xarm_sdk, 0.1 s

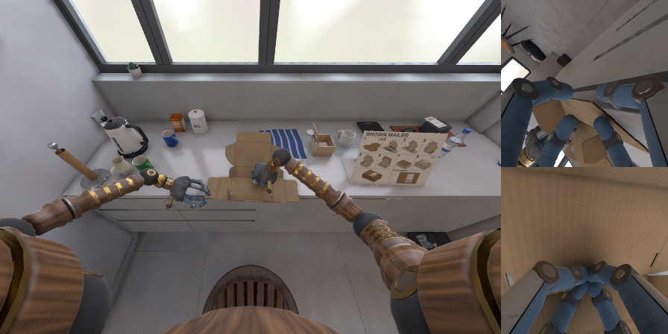R 638 -36 19, 15 35 -92, 64 67 36, 0, tips 0 -5 175, 9 4 178, 0 13 181, -9 4 177. L 545 249 17, -3 -79 -61, 3 61 -79, 48, tips 0 34 179, 34 0 179, 0 -34 179, -33 -1 178. Base. Head 0 52. Camera 108 1 827, 62 0 -78, 0 -100 0
right.set_servo_cartesian([637.8, -35.8, 18.7, 158.7, -7.1, 139.1])
right.set_gripper_position(0)
right.move_thumb(0.0, -5.0, 174.7)
right.move_index(8.8, 4.1, 178.2)
right.move_middle(-0.3, 13.3, 180.6)
right.move_ring(-8.9, 4.4, 176.6)
left.set_servo_cartesian([545.1, 248.6, 16.8, -127.4, 0.0, 177.6])
left.set_gripper_position(209)
left.move_thumb(0.0, 33.7, 178.8)
left.move_index(33.9, 0.3, 178.8)
left.move_middle(-0.1, -33.9, 178.5)
left.move_ring(-33.1, -1.2, 177.8)
base.move(0.0, 0.0, 0.0)
head.move(0.0, 51.6)

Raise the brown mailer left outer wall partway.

right.set_servo_cartesian([635.5, -31.5, 3.2, 159.3, -7.5, 139.2])
right.move_thumb(0.0, 12.6, 162.0)
right.move_index(-27.6, 0.2, 150.2)
right.move_middle(-0.2, -27.2, 149.4)
right.move_ring(24.2, 0.1, 151.9)
left.set_servo_cartesian([546.2, 227.3, 22.2, -127.8, 0.0, 177.6])
left.set_gripper_position(211)
left.move_thumb(0.0, 34.1, 178.8)
left.move_index(34.1, 0.3, 178.8)
left.move_middle(-0.1, -34.1, 178.5)
left.move_ring(-34.1, 0.5, 178.4)
base.move(0.0, -0.1, 0.0)
